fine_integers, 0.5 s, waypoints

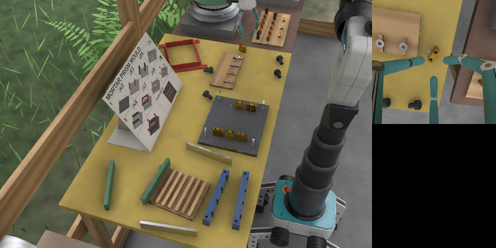R 432 -513 106, 0 0 -100, -40 -92 0, 39, tips 0 -26 200, 23 13 199, -23 13 200. Base. Camera 227 1022 1166, 22 -63 -74, -96 -28 -4
43193,-51285,10563,-30716,6450,86,3946,0,-2621,19982,2264,1312,19937,-2260,1287,19969,0,0,0

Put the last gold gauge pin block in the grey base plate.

43227,-51343,3706,-30595,7123,31,3955,0,-2627,19979,2328,1304,19930,-2265,1299,19963,2,-1,1
